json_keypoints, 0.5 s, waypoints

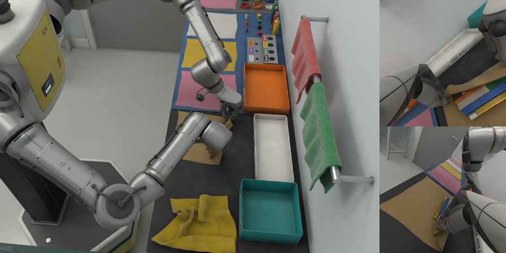R 624 -24 38, 0 2 -100, 5 100 2, 0, tips 17 43 136, 18 57 136, 7 48 68, -11 46 60. L 693 133 21, 2 -1 -100, -99 15 -2, 0, tips 17 -39 136, 18 -54 135, 7 -47 70, -11 -44 62. Base. Camera 608 -766 1036, -5 64 -77, 100 7 0
{"right": {"points": [624.3, -25.6, 157.5, 623.3, -33.6, 37.4, 624.2, -13.6, 37.7], "thumb": [17.1, 42.8, 135.5], "index": [17.8, 56.5, 135.9], "middle": [7.1, 48.5, 67.7], "ring": [-10.7, 46.4, 59.7]}, "left": {"points": [690.6, 133.4, 140.6, 683.5, 134.0, 20.4, 703.2, 131.0, 20.9], "thumb": [16.5, -39.4, 136.1], "index": [18.2, -53.8, 135.1], "middle": [7.0, -47.0, 70.2], "ring": [-10.6, -44.4, 62.0]}, "base": [0.0, 0.0, 0.000]}

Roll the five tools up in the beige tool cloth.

{"right": {"points": [624.4, -25.6, 157.6, 623.3, -33.8, 37.5, 624.2, -13.5, 37.8], "thumb": [19.6, 65.1, 126.8], "index": [21.6, 36.0, 127.3]}, "left": {"points": [690.6, 133.2, 140.7, 683.5, 133.8, 20.5, 703.2, 130.8, 21.0], "thumb": [19.6, -63.2, 127.4], "index": [22.2, -34.7, 126.1], "middle": [7.0, -48.0, 68.2], "ring": [-11.6, -47.0, 60.0]}, "base": [0.0, -0.1, 0.000]}
